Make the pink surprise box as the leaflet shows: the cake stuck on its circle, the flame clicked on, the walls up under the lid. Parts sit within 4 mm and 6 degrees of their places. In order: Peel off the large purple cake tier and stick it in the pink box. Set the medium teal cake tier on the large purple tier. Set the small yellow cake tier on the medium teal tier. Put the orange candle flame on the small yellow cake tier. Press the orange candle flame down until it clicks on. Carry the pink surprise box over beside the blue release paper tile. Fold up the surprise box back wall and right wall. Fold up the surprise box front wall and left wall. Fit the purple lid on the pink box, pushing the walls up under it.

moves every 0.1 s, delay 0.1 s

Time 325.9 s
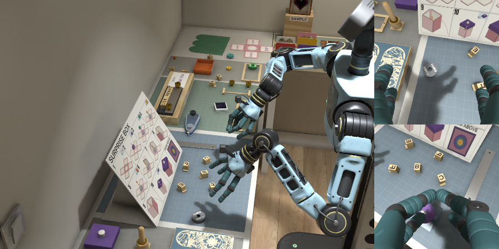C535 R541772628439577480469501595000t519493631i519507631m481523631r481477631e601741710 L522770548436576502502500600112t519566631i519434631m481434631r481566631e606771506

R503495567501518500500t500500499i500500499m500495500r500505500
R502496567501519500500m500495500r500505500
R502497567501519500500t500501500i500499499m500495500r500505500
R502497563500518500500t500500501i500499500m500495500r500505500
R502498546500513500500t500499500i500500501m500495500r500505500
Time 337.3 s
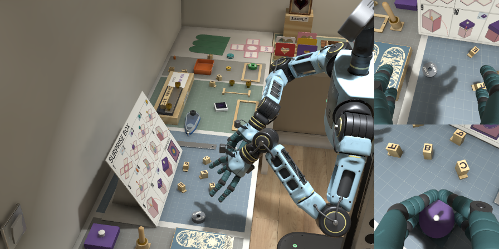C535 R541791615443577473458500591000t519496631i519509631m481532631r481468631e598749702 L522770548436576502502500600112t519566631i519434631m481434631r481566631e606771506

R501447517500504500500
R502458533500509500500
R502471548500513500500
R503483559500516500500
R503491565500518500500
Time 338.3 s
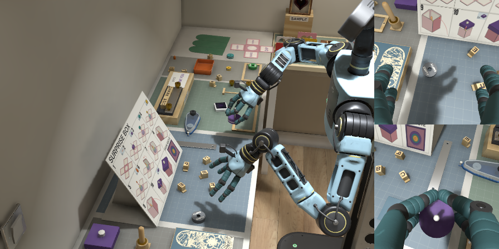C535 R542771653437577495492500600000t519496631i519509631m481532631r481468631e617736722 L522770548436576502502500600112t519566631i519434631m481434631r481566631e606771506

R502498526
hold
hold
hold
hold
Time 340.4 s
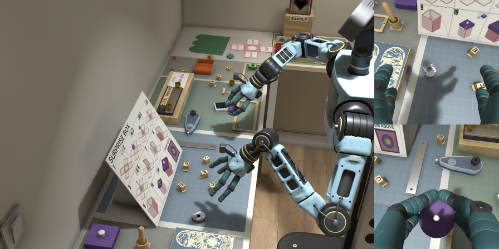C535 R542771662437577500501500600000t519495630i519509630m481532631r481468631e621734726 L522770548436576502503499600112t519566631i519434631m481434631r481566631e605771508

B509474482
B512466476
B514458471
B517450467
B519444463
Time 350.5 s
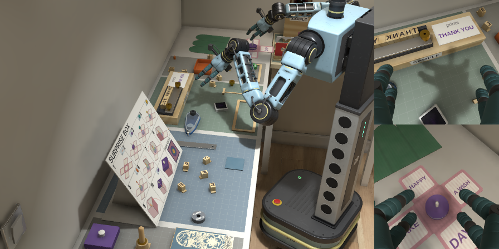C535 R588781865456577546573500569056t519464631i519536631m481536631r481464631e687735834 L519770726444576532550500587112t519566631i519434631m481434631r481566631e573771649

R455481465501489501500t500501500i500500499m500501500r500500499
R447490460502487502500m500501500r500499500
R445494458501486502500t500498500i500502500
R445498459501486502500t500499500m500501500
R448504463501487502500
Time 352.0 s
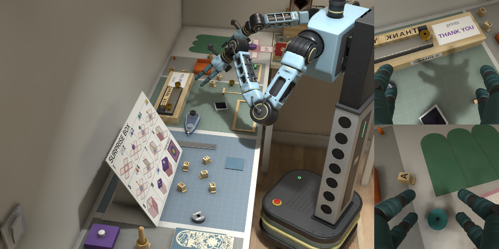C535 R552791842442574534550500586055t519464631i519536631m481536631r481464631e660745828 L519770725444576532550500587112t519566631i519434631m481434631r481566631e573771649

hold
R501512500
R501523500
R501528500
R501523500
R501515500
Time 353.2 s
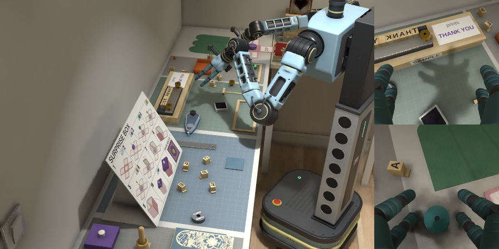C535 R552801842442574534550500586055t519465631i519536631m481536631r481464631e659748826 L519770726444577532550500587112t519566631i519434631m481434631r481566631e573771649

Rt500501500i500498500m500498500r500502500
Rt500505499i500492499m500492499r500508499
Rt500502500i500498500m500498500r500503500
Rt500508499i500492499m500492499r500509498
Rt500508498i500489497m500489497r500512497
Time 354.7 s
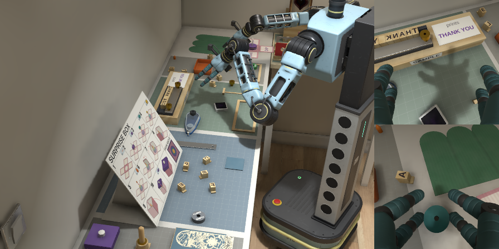C535 R552788843442574534550500586031t519476631i519523631m481525632r481474632e661743829 L519770726444576532550500587112t519566631i519434631m481434631r481566631e573771649

R530460514500506500500m500495499r500505499
R544473521500509500500
R554484526500512500500
R558491528500513500500r500505499
R559495529500513500500m500495498r500506498
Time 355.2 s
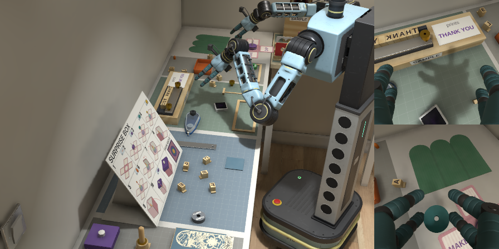C535 R566775850446574540559500581031t519476631i519523631m481525632r481475632e675738833 L519770726444576532550500587112t519566631i519434631m481434631r481566631e573771649

R559497529500513500500m500494498
R555503529500512499500
R547510527500511499500r500506498
R529521522
R512529516500504500500
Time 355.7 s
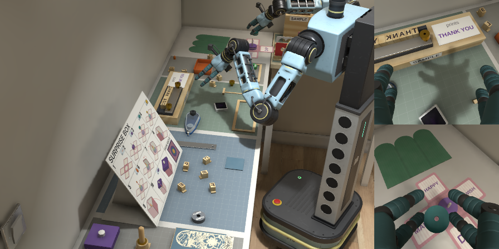C535 R588776862453574548572500570031t519476631i519523631m481525631r481475631e691734834 L519770726444576532550500587112t519566631i519434631m481434631r481566631e573771649

R502525508m500493498r500507498
R499514503500501500500r500507499
hold
hold
Rm500493498
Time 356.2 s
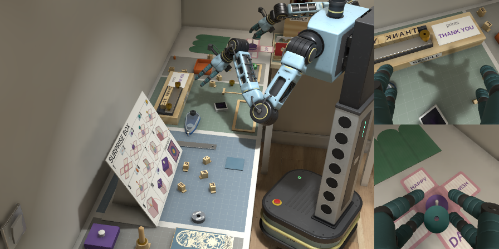C535 R589783865454574549573500568031t519476631i519523631m481525631r481475631e691736833 L519770726444577532550500587112t519566631i519434631m481434631r481566631e573771649

Rr500508498
Rm500492498
R497499503
R492499509r500509498
R488500514
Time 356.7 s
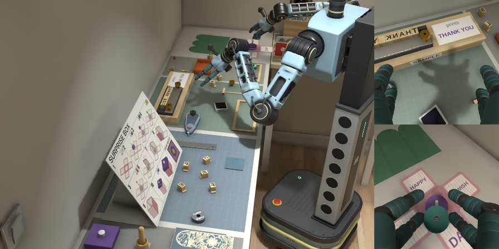C535 R588783866454574549573500568031t519476631i519523631m481524631r481475631e690736833 L519770726444576532550500587112t519566631i519434631m481434631r481566631e573771649

R486502515
R489504512
R493505507r500509498
R497507502m500491499r500510498
R500508500
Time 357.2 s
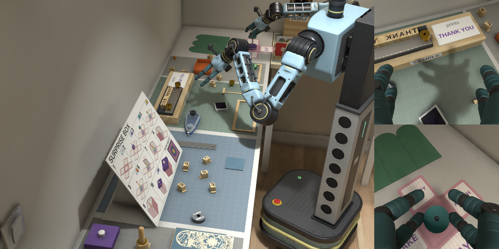C535 R584785871455574549573500568031t519476631i519523631m481525631r481475631e685738833 L519770726444576532550500587112t519566631i519434631m481434631r481566631e573771649

R501507499
hold
R501502499
Rm500490497
hold
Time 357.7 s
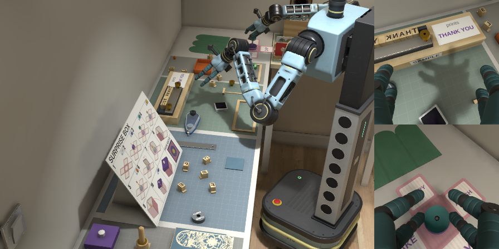C535 R584787871454574549573500568031t519476631i519523631m481525632r481476631e685738833 L519770726444576532550500587112t519566631i519434631m481434631r481566631e573771649

Rm500489497
Rr500510497
R501501499
R501510499m500489497
R501521499
R500526500e495505499
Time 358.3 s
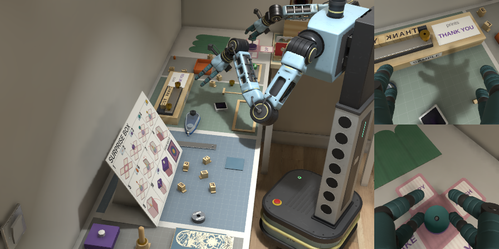C535 R584789871454574549573500568031t519476631i519523631m481524632r481476631e685739833 L519770726444576532550500587112t519566631i519434631m481434631r481566631e573771649

R500524500m500489496e495505499
R500515500r500511497
R501507499
Rm500489497
hold
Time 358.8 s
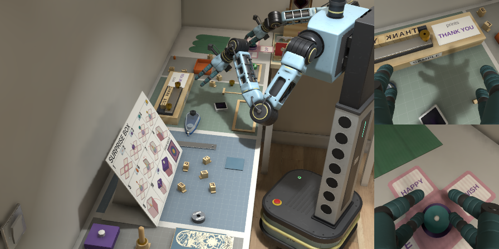C535 R584796871454574549573500568031t519476631i519523631m481524631r481476631e684741832 L519770726444576532550500587112t519566631i519434631m481434631r481566631e573771649

hold
Rm500488497
Rt500490500i500511500m500500499r500500498
Rm500502499r500498498
Rm500503499r500497499
Rm500504499r500496499
Rm500506500r500495500
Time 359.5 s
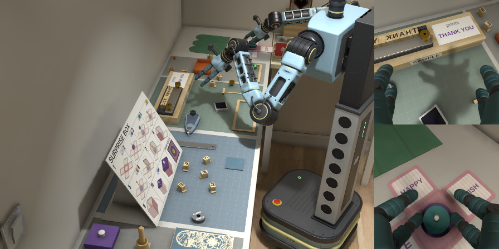C535 R584796871454574549573500568050t519467631i519533631m481527630r481473630e684741832 L519770726444576532550500587112t519566631i519434631m481434631r481566631e573771649

Rm500506501r500494501
Rm500505501
hold
Rr500498501
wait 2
R506482494t500505500i500495500m500495500r500505500
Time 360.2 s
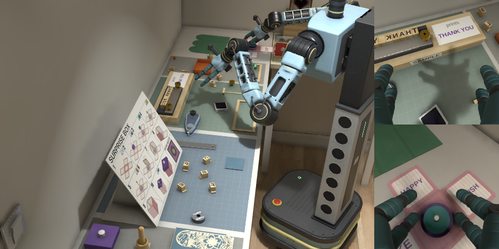C535 R584796871454574549573500568051t519466631i519534631m481533631r481466631e684741832 L519770726444576532550500587112t519566631i519434631m481434631r481566631e573771649

R510465488
R511449486t500502500i500499500m500499500r500502500
R507446485500499500500t500504499i500494499m500494499r500506499
R494455475500495500500t500501500i500499500m500499500r500501500
R480469462500491499500t500504499i500494499m500494499r500506499
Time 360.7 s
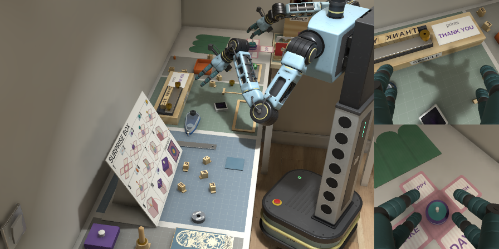C535 R587780866454574549572500569040t519472631i519528631m481528630r481472631e688735834 L519770726444576532550500587112t519566631i519434631m481434631r481566631e573771649

R470482449500487499500t500499500i500500501m500501500r500499500
R465490443500485500500t500499500r500499500
R464494440499484500500m500502501
R464496439499484500500i500501500
R464497439499485500500
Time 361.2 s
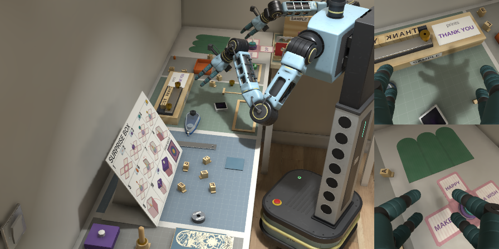C535 R573775843446575538558500582041t519471631i519528631m481529631r481472631e679737834 L519770726444576532550500587112t519566631i519434631m481434631r481566631e573771649

R463497439500485500500
R463497439500484500500
R463497440500484500500
R464500441500484500500
R465506446500486500500
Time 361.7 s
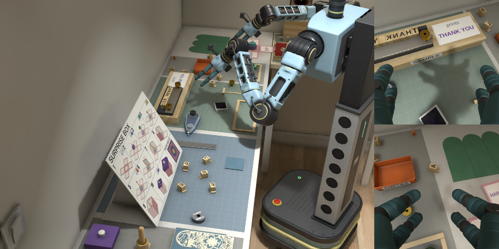C535 R558774818439575526539499592041t519471631i519529631m481529631r481471631e663741830 L519770726444576532550500587112t519566631i519434631m481434631r481566631e573771649

R470519459499489500500
R477533473499492500500
R484543487
R489545497500498501500
R494534501
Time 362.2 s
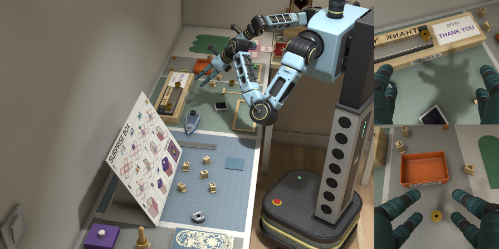C535 R547786807437575519528500596041t519471631i519529631m481529631r481471631e654746824 L519770725444577532550500587112t519566631i519434631m481434631r481566631e573771649

hold
hold
hold
hold
hold
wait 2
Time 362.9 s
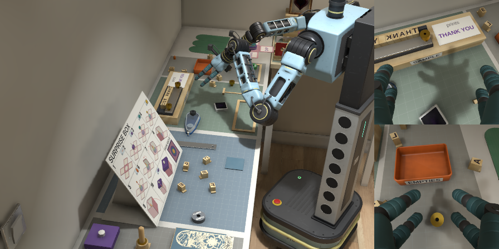C535 R547791807437575519528500596041t519471631i519529631m481529631r481471631e653748823 L519770725444577532550500587112t519566631i519434631m481434631r481566631e573771649

R501499501
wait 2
R502512500
R502523499
R502529499
R502524499
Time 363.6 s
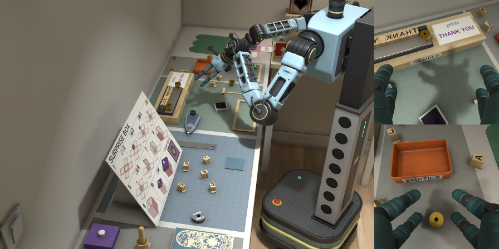C535 R547797807437575519528500596041t519471631i519529631m481529631r481471631e654750822 L519770725444577532550500587112t519566631i519434631m481434631r481566631e573771649

R502515500
hold
hold
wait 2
Rt500511500i500489500m500489500r500511500
Rt500503500i500495499m500495499r500504500
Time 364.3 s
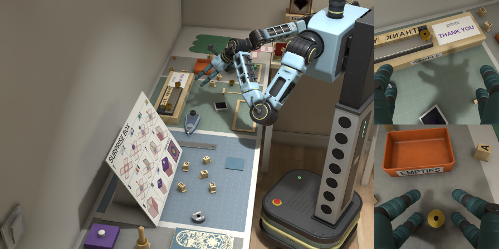C535 R547801807437575519528500596041t519471631i519528631m481528631r481472631e654752822 L519770725444577532550500587112t519566631i519434631m481434631r481566631e573771649

Rt500503500i500496500m500496500r500503500
Rt500505500i500495500m500495500r500505500
Rt500505500r500505500
Ri500495500m500495500
Ri500497499m500497499r500503499
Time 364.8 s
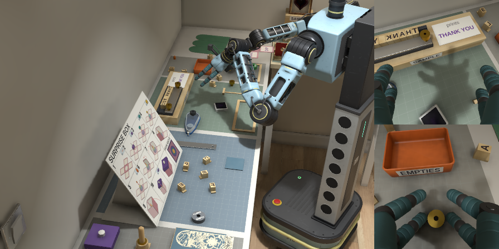C535 R547801807437575519528500596023t519481631i519519631m481520631r481480631e654752822 L519770725444576532550500587112t519566631i519434631m481434631r481566631e573771649

Rt500504499i500493498m500492498r500508498
Rt500507498i500489496m500487496r500512496
Rt500507497i500489496m500487495r500513496
Rt500498501i500504501m500499500r500501500
Ri500508503
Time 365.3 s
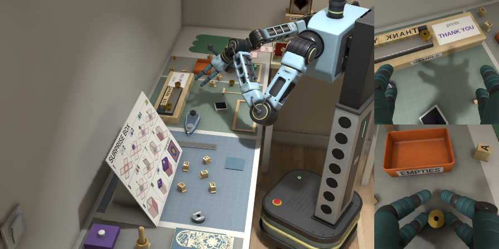C535 R547801807437575519528500596005t519487629i519509628m481517631r481481631e654752822 L519770725444577532550500587112t519566631i519434631m481434631r481566631e573771649

Rm500500501r500502500
Rm500499500
R501497499r500503500
R501487500m500498499r500503500
R501473500m500497499r500504500
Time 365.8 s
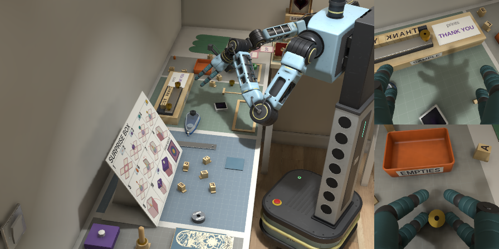C535 R547800807437575519528500596019t519482631i519517631m481519632r481481632e654751822 L519770725444577532550500587112t519566631i519434631m481434631r481566631e573771649

R501458500r500504499
R502449501
R507446508500502500500m500496499
R514449517500505500500
R525463531500509500500r500504499
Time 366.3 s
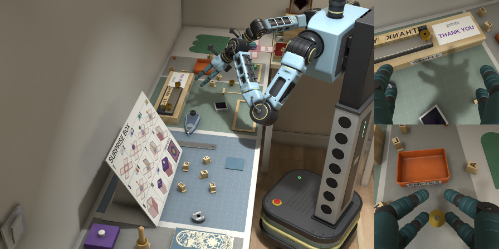C535 R548783809437575519529500596019t519482631i519517631m481519632r481482632e655744826 L519770725444576532550500587112t519566631i519434631m481434631r481566631e573771649

R534476543500512500500m500495499
R540488551500514500500r500504498
R542494554500515500500m500495498
R542496555500515500500m500495498r500505498
R543498555500515500500
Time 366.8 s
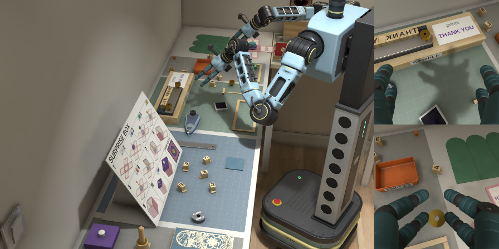C535 R562775827441575530545500589019t519482631i519517631m481519631r481481631e669740832 L519770726444576532550500587112t519566631i519434631m481434631r481566631e573771649

R543497555500515499500m500495498
R543497555500516499500e536487505
R542497555500516500500m500494498e533484504
R541498554500515500500m500494499r500506498e531486502
R538503551500514500500
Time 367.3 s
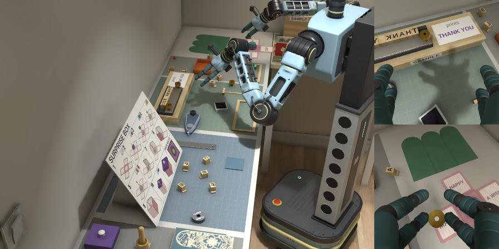C535 R579774850449575542563500577019t519482631i519518631m481518631r481481631e685735834 L519770726444576532550500587112t519566631i519434631m481434631r481566631e573771649

R532509547501512500500
R520522535501509499500
R507529523m500493498
R500525511r500506498
R499514504500501500500r500507498
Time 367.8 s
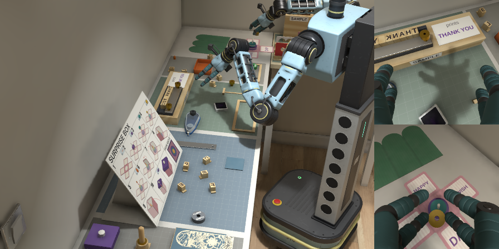C535 R588781866455575548573500568019t519482631i519518631m481519631r481482631e689735834 L519770726444576532550500587112t519566631i519434631m481434631r481566631e573771649

hold
R501500499
Rm500492498
hold
hold
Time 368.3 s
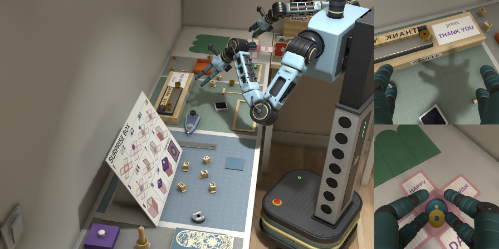C535 R588783867455575548573500568019t519482631i519518631m481518632r481482631e688736834 L519770726444577532550500587112t519566631i519434631m481434631r481566631e573771649

hold
R500499498m500492497r500508498
hold
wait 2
R494500506
R489502512r500509498
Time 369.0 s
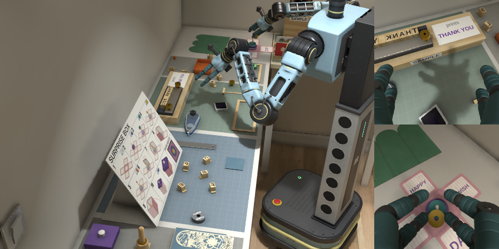C535 R587783867455575548573500568019t519482631i519518631m481518631r481481631e688736834 L519770726444576532550500587112t519566631i519434631m481434631r481566631e573771649

R489505513
R494507508
R498508503r500509497
R501509500m500492497
Rr500510497
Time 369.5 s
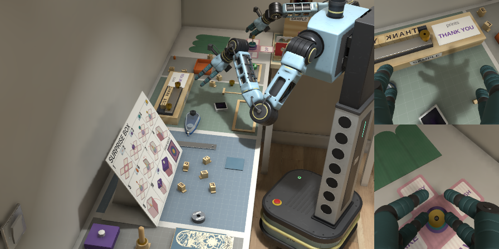C535 R584786871455575548573500568019t519482631i519518631m481518631r481482632e685738833 L519770726444577532550500587112t519566631i519434631m481434631r481566631e573771649

R501504499
Rm500491497
hold
hold
R501507499
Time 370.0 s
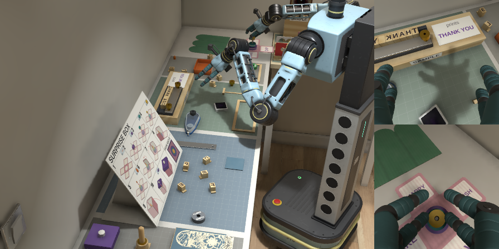C535 R584787871455575548573500568019t519482631i519518631m481518631r481482632e684738833 L519770726444576532550500587112t519566631i519434631m481434631r481566631e573771649

R501514499r500510496
R500517499
R500514499
R500509499m500490497
R501504499
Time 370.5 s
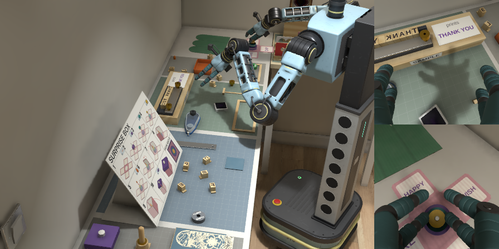C535 R584793871455575548573500568019t519482631i519518631m481518631r481482631e684740833 L519770726444577532550500587112t519566631i519434631m481434631r481566631e573771649

hold
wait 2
Rt500494500i500506500m500496498r500503497
Rt500490500i500510500m500501499r500498498
Rm500503499r500496498
Rm500504499r500496499
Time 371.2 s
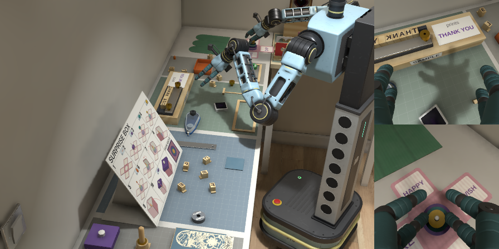C535 R584793871455575548573500568032t519476631i519523631m481519631r481480630e684740833 L519770726444577532550500587112t519566631i519434631m481434631r481566631e573771649

Rm500505500r500495500
Rm500506501r500494502
Rm500505501
Rm500504501
hold
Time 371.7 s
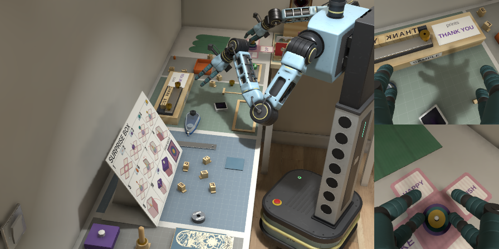C535 R584793871455575548573500568039t519472631i519527631m481526631r481473631e684740833 L519770726444576532550500587112t519566631i519434631m481434631r481566631e573771649

Rr500499500
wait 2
R505483495t500502500i500497500m500497500r500503500
R509466491t500505499i500492498m500492498r500508498
R509452489t500501500i500498500m500498500r500502500
R507449487500499500500t500505499i500493499m500493499r500506499
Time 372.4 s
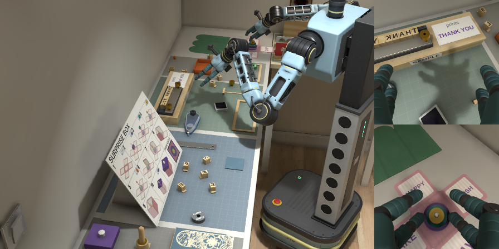C535 R586785869455575549573500568031t519475631i519523630m481523630r481477630e687737833 L519770726444576532550500587112t519566631i519434631m481434631r481566631e573771649

R506456476500497500500t500501500i500499500m500499500r500501500
R507468461501494500500t500504499i500494499m500493499r500506499
R509480447501492501500t500500501i500502501m500502501r500498501
R511488438501490501500r500498501
R511493435500489501500m500504501
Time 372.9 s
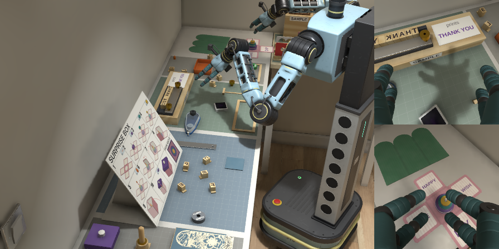C535 R589772853451574546568500573028t519477631i519521631m481521631r481479631e693733834 L519770726444577532550500587112t519566631i519434631m481434631r481566631e573771649

R511496434500489501500
R511497434500489500500
R511497436500490500500
R508497454500493500500
R505499473
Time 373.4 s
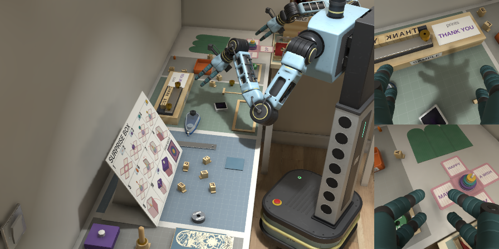C535 R593771828444573539557500582030t519477631i519523631m481523631r481477631e696733833 L519770726444577532550500587112t519566631i519434631m481434631r481566631e573771649

hold
hold
hold
R500499499
B501500504
B506499514
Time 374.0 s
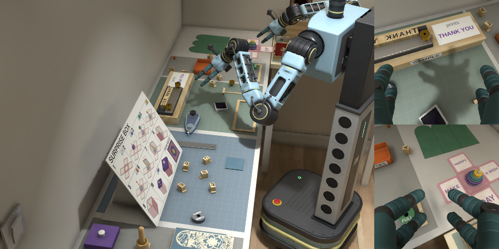C535 R594771826444573538556500583030t519477631i519523631m481523631r481477631e695733833 L519770726444576532550500587112t519566631i519434631m481434631r481566631e573771649

B513497529
B520495544
B525495557
B530494567
B532494573
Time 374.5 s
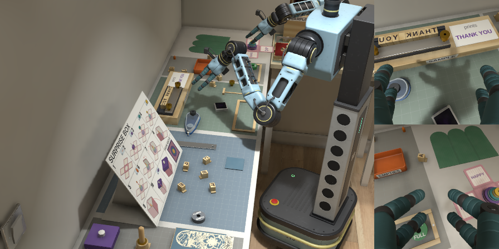C535 R572771823439573530544500590030t519477631i519523631m481523631r481477631e667733846 L512770713440576524537500593112t519566631i519434631m481434631r481566631e577771644

B533494575
B532495573
B530494568
B526495559
B520496547
